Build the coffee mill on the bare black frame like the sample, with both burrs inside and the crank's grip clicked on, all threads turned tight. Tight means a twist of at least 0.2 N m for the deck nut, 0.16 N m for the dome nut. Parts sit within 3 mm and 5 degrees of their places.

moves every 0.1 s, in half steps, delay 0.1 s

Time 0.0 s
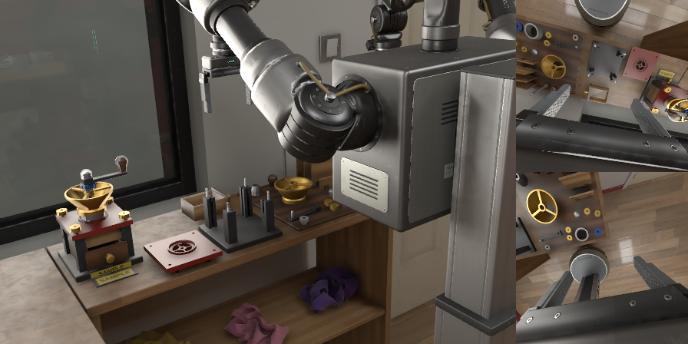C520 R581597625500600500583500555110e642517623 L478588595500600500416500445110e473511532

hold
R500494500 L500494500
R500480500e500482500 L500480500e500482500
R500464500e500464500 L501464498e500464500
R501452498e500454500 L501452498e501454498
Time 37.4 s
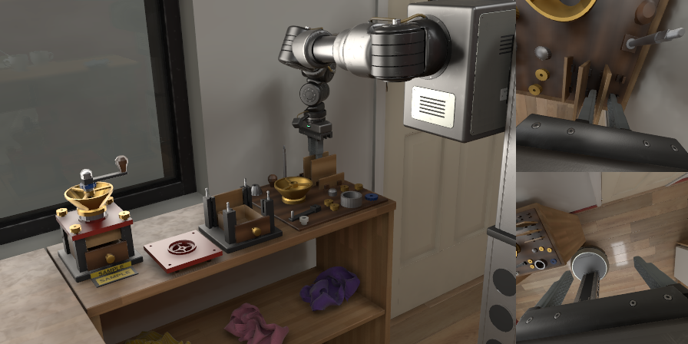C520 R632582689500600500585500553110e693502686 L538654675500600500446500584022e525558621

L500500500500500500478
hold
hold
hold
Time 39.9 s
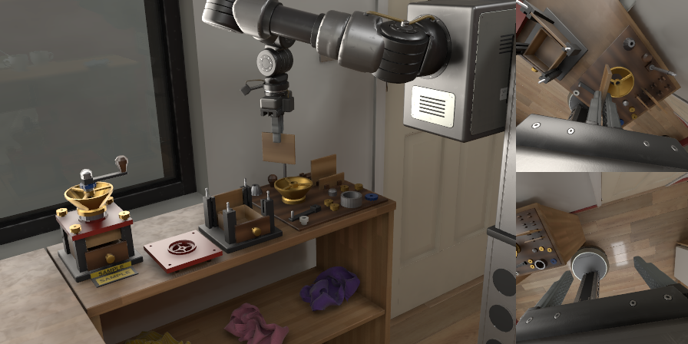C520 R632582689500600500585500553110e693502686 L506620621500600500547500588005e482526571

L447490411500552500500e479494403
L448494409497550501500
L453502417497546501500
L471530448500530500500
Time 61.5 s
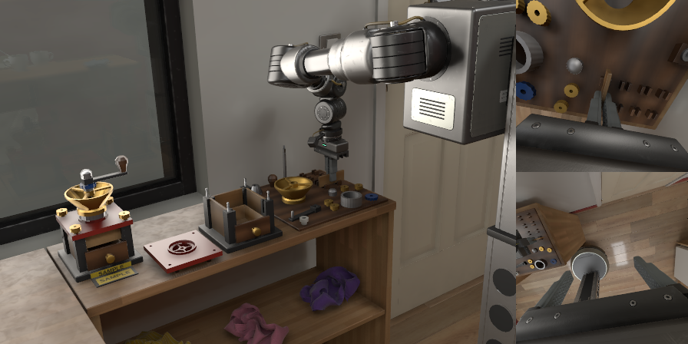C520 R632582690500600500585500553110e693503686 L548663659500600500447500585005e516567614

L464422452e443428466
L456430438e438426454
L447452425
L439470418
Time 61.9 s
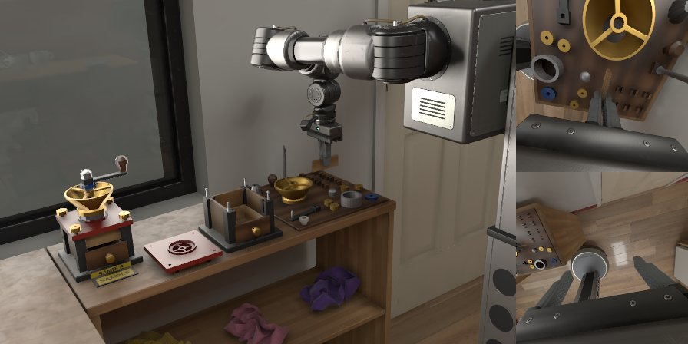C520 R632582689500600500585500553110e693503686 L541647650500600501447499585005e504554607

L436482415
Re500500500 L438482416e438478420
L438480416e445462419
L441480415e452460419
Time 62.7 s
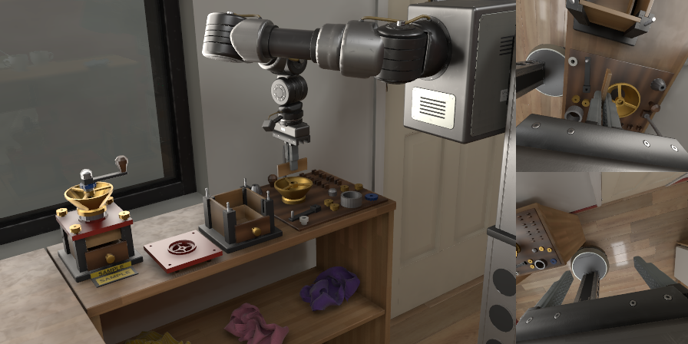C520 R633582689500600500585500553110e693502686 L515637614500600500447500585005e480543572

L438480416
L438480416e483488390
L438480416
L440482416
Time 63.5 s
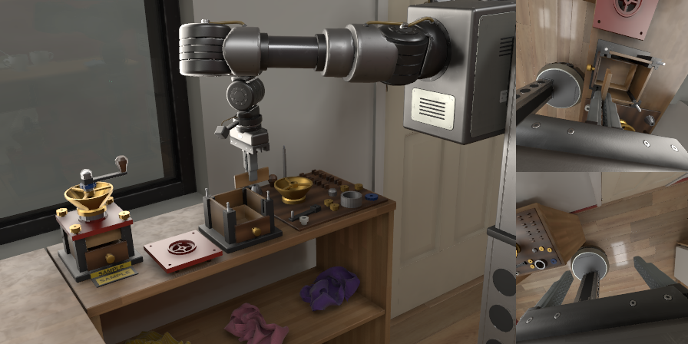C520 R632582689500600500585500553110e693503686 L489631578501600501447500585005e474543523

L498552499
L501534503
hold
L501504498
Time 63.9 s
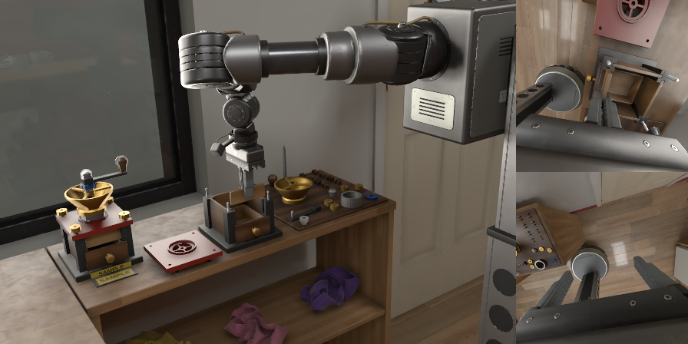C520 R632582690500600500585500553110e693503686 L487640576500600500447500585005e474547522

hold
hold
hold
hold
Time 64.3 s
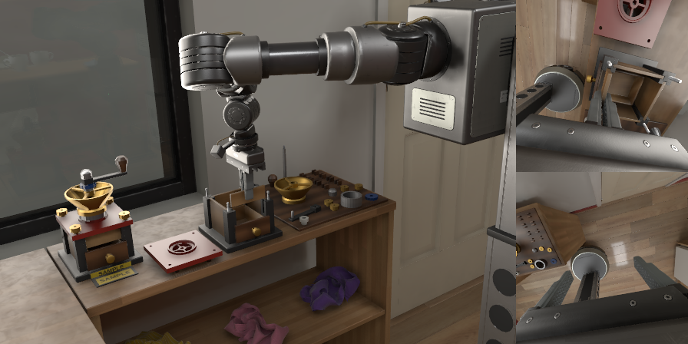C520 R632582689500600500585500553110e693503686 L487641576500600500447500585005e474547522

hold
hold
hold
hold
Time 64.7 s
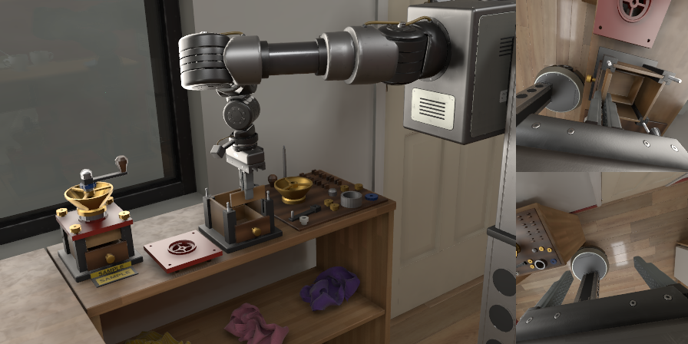C520 R632582689500600500585500553110e693503686 L487641576500600500447500585005e474547522

L499502502
L499506502499502502500
L502510501
L502510501
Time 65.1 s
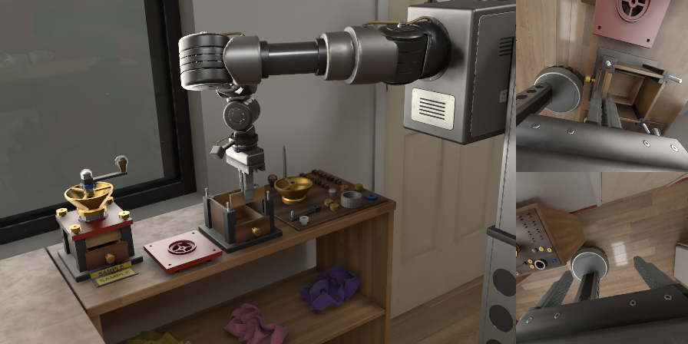C520 R632582689500600500585500553110e693503686 L487642576500600500448500585005e474547523

L500510500
L500508500
hold
hold
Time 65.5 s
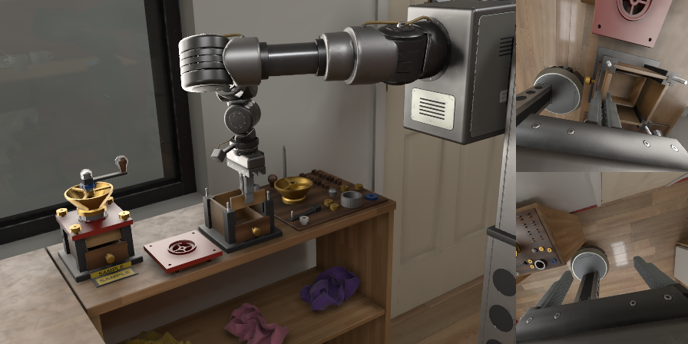C520 R632582689500600500585500553110e693503686 L487644576500600500448500586005e473548524

L500500500
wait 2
L500510500
L500522500
L500530500
L500532500
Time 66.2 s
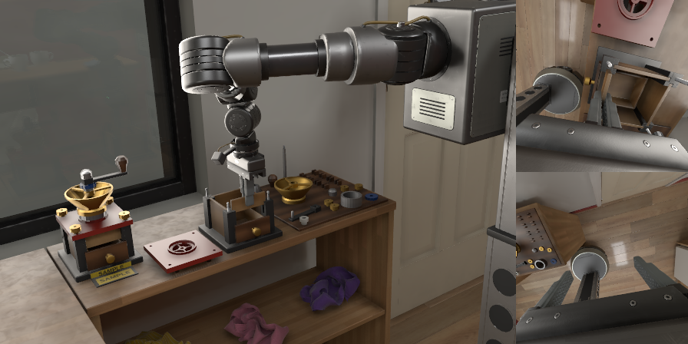C520 R632582689500600500585500553110e693503686 L487646576500600500448500585005e473549524

L500524500
L500516500
L500508500
hold
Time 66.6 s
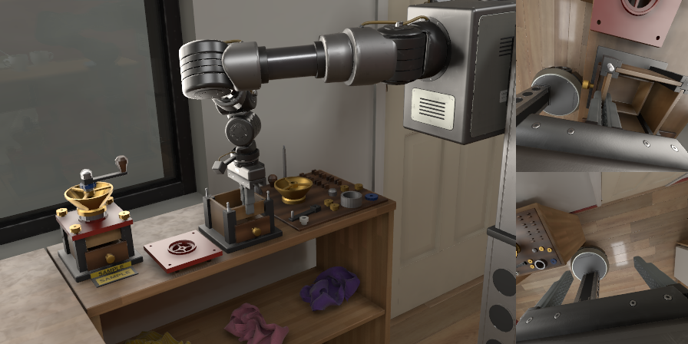C520 R632582689500600500585500553110e693503686 L487651576500600500448500585005e473552526

hold
L500500500500500500513
hold
hold
hold
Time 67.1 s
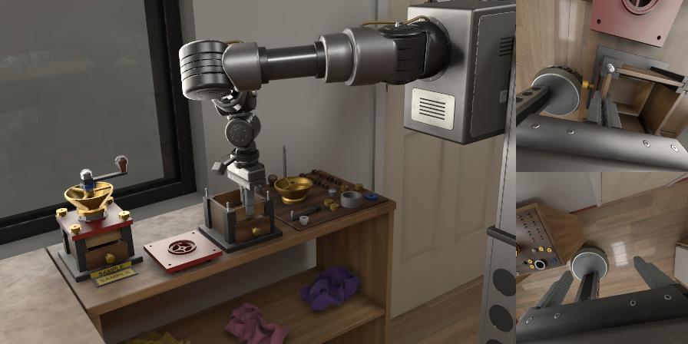C520 R632582689500600500585500553110e693503686 L487652576500600500448500585011e473552526

hold
hold
L500492500
L500478500
L496454498500500500540
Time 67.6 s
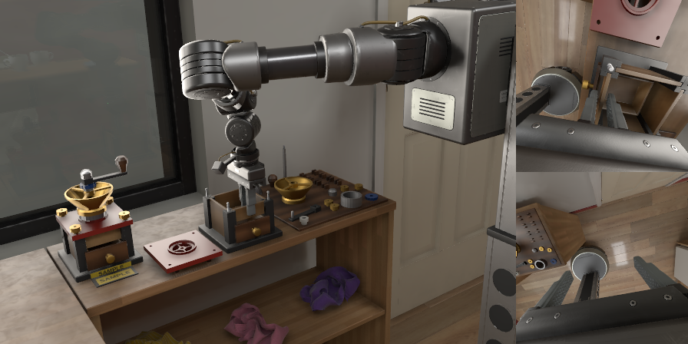C520 R632582689500600500585500553110e693503686 L487650576500600500448500585018e473552525

L489430494500500500540
L469422486500502500540
L441434474500504500540e511472454
L421464465498506499540e509486453
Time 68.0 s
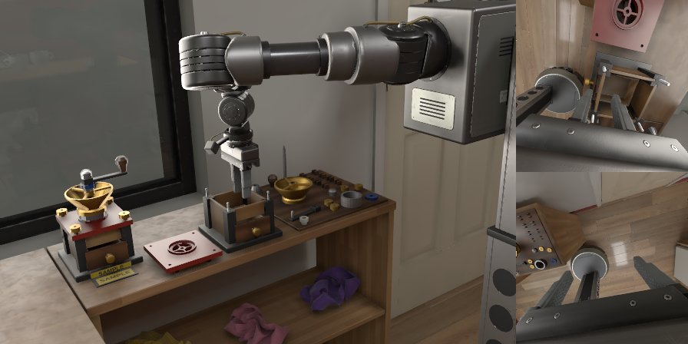C520 R632582689500600500585500553110e693503686 L482636574500600500449499586042e474547520

L415498464498506499537e507502465
L416530462500504500500
L422554468499504502500
L428568469499506502500
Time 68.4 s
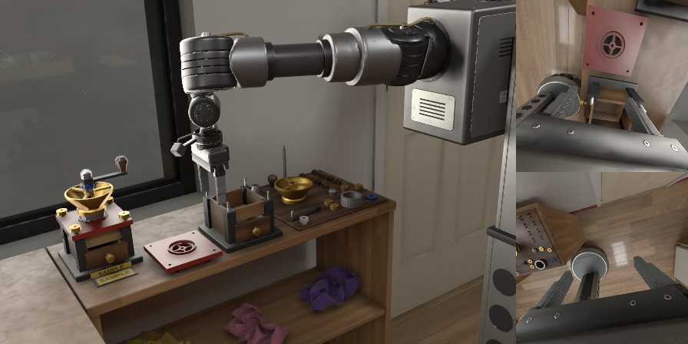C520 R632582689500600500585500553110e693503686 L464638567501600500452500588086e476547512

L432570471
L437566474501504503500
L445558476501504503500
L457546482
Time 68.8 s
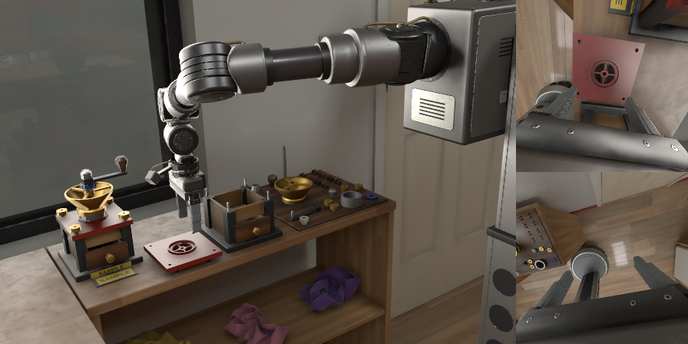C520 R632582689500600500585500553110e693503686 L450652561500600500455500590086e475551514

L472530490499502502500
L485516494
hold
hold
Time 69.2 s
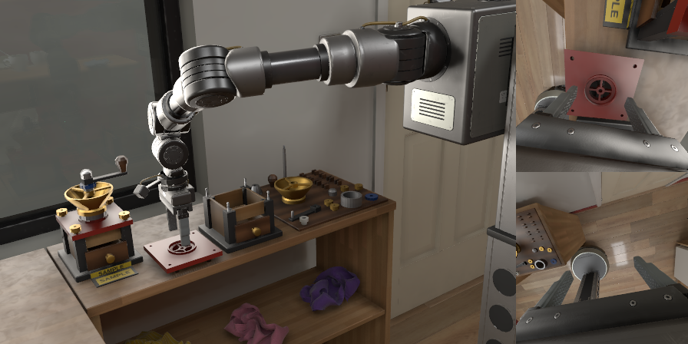C520 R632582689500600500585500553110e693503686 L445657559500600499456500590086e475553517

L501500498
hold
hold
hold
hold
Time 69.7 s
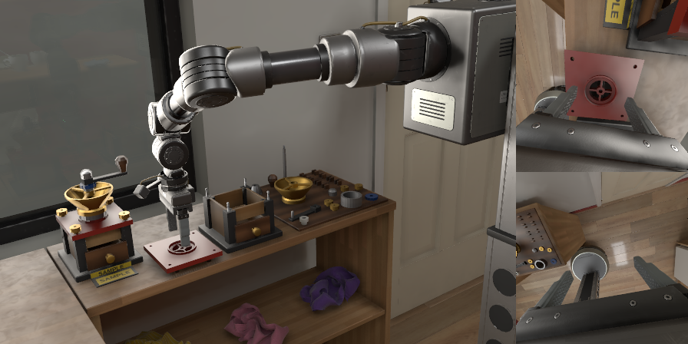C520 R632582689500600500585500553110e693503686 L445658558500600499456500590086e475553517

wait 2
L504508500
L506518501
L504526500501500498500
L502528501
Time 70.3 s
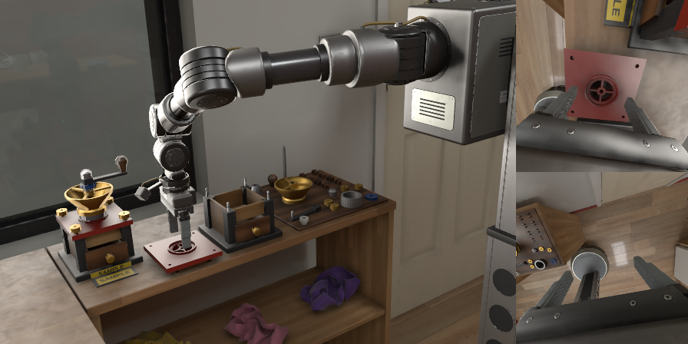C520 R632582689500600500585500553110e693503686 L446659558500600499456500590086e475554518

L501522498
L500514500
hold
L502502501
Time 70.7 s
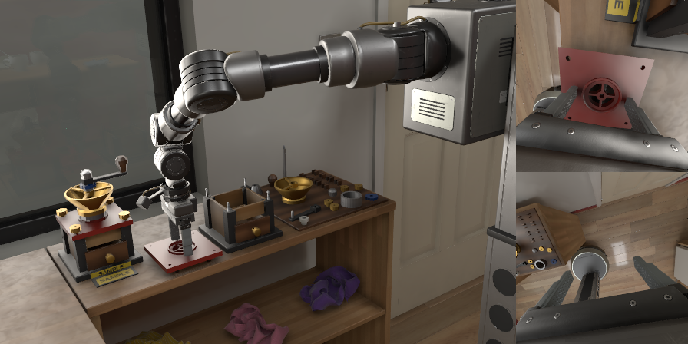C520 R632582689500600500585500553110e693503686 L446664558500600500456500590086e474556519

L502500501502500501460
L500500500500500500460
L500500500500500500460
L500500500500500500460
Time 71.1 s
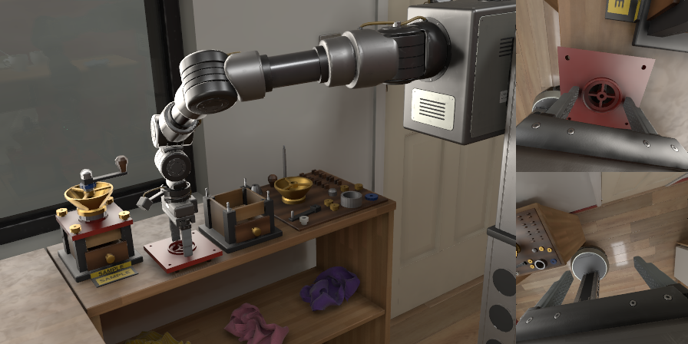C520 R632582689500600500585500553110e693503686 L446664558500600500456500590073e474556519

L500500500500500500490
L500500500500500500490
L500500500500500500490
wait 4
L500486500
L500468500
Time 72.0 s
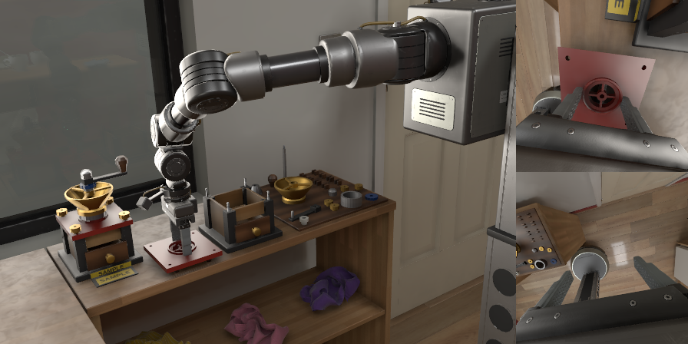C520 R632582689500600500585500553110e693503686 L446664558500600500456500590069e474556519

L499436502
L502408501
L507394504
L512394507
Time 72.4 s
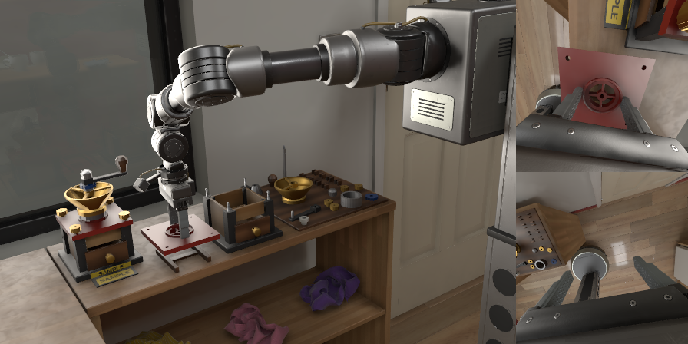C520 R632582689500600500585500553110e693503686 L446650558500600500456500590069e475552515

L525404522
L540418539e500474500
L558440553e497476519
L569460561e493480526
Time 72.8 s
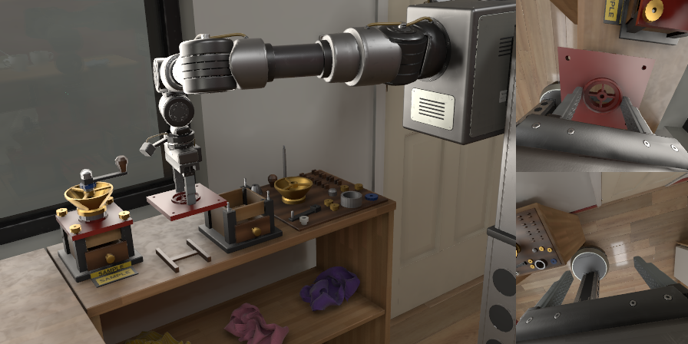C520 R632582689500600500585500553110e693503686 L452632564500600500456500590069e476547511

L576478565e491488538
L579490569500502500500e490480549
L578498566e492476563
L574498566e492482566
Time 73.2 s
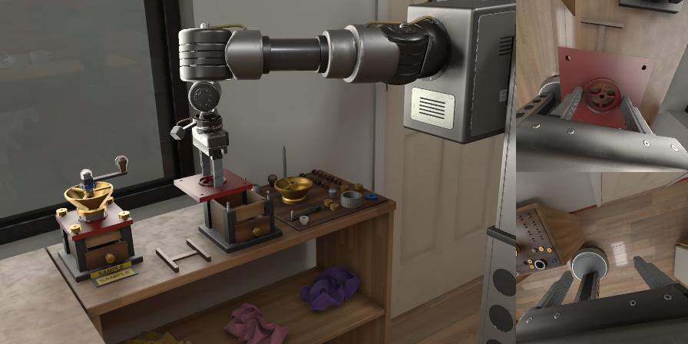C520 R632582689500600500585500553110e693502686 L468629578500600500457500590069e474543519

L562508553e494492558
L546520538e496500546
L524524519e498506526
L509518505e499508511
